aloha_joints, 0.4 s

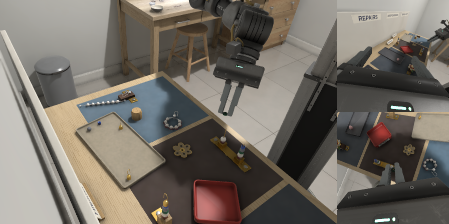R joints -4 36 -56 129 35 -66 -164, 369 -188 107, 61 15 -78, 24 -97 0, 12. L joints 67 46 -118 64 28 51 -107, 604 259 214, 24 -94 -24, -97 -23 -7, 110. Torso joints 945. Base. Camera 842 -10 507, -61 -46 -65, -63 77 4
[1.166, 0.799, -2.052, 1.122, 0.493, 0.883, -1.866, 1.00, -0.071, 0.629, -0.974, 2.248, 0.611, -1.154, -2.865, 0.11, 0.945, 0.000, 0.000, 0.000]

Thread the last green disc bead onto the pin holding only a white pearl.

[1.166, 0.799, -2.053, 1.123, 0.493, 0.883, -1.867, 1.00, -0.102, 0.597, -0.988, 2.231, 0.656, -1.127, -2.946, 0.00, 0.945, 0.000, 0.000, 0.000]
